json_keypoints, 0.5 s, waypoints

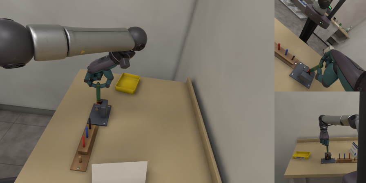R 585 135 141, -4 2 -100, -98 18 4, 3, tips 18 33 107, 19 58 109, 7 45 63, -10 42 56, -22 42 51. Camera 566 -447 582, 23 76 -61, 97 -20 12
{"arm": {"points": [589.5, 132.9, 261.2, 596.2, 133.0, 140.8, 573.3, 137.2, 141.8], "thumb": [18.2, 33.0, 106.6], "index": [19.2, 57.6, 108.7], "middle": [6.5, 45.0, 62.6], "ring": [-10.0, 42.0, 56.1], "little": [-22.1, 42.1, 50.8]}}

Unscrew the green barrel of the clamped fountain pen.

{"arm": {"points": [589.8, 133.1, 260.4, 599.0, 129.9, 139.6, 566.7, 139.1, 141.6], "thumb": [17.5, 24.8, 107.0], "index": [17.7, 66.7, 108.2], "middle": [6.5, 44.6, 65.6], "ring": [-9.9, 41.1, 57.1], "little": [-21.7, 42.1, 50.7]}}
